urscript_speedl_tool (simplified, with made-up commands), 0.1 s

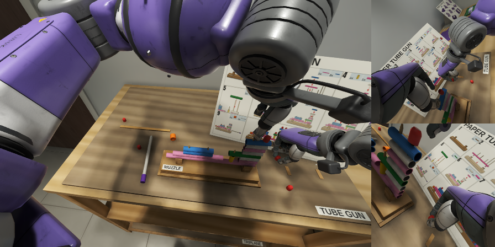R 280 385 231, 0 100 0, -23 0 97, 0, tips 15 36 124, 16 58 125, 7 44 70, -10 41 61. L 169 237 208, -1 100 0, -75 -1 -66, 14, tips 15 -26 124, 15 -68 125, 6 -44 72, -10 -40 66. Base. Head 28 46. Camera 432, 0 72 69, 100 0 0

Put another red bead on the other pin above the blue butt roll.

right: speedl(in_tool([0.054, 0.000, -0.239, 0.00, 0.00, 0.00]), a=5)
right: rq_move(254)
right: set_thumb([-0.004, -0.025, 0.005])
right: set_index([-0.004, 0.026, 0.006])
right: set_middle([0.000, 0.001, -0.019])
right: set_ring([0.000, 0.000, -0.009])
left: speedl(in_tool([-0.195, 0.087, 0.058, -0.01, 0.03, 0.50]), a=5)
left: rq_move(216)
left: set_thumb([0.000, 0.000, 0.000])
left: set_index([0.000, 0.000, 0.000])
left: set_middle([0.000, 0.000, 0.000])
left: set_ring([0.000, 0.000, 0.000])
set_base([0.000, 0.000, 0.00])
set_head([0.00, 0.00])
